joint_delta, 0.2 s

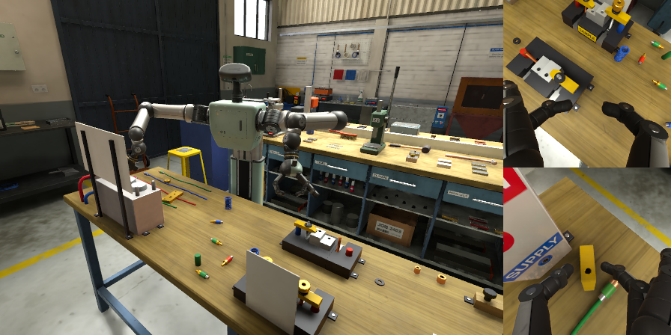R joints 110 76 -127 112 -74 -39 -90, 484 -555 53, 31 -51 -80, -82 -57 4, 41, tips 0 -30 145, 23 102 129, 0 28 146, -23 101 131. L joints 135 80 -127 119 -73 -18 -128, 541 463 190, 54 17 -83, 30 -95 0, 40, tips 0 30 129, 23 -101 131, 0 -28 130, -23 -103 129. Torso joints 717. Base. Camera 1462 664 655, -87 -35 -35, -38 93 2

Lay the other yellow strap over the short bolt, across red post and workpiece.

R482496496488527493489501t500500500i500500500m500500500r500503497 L500499500500500500500501t500500500i500498498m500500500r500500500 B500500500
